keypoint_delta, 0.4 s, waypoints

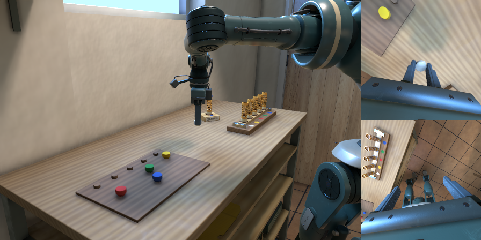R 661 16 1158, 0 100 0, 100 0 9, 110. L 62 291 950, 0 100 1, 9 -1 100, 26. Base. Camera 392, 0 29 96, 100 0 0

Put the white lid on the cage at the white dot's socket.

R500500500 L599465614500499496501499505 B500500500
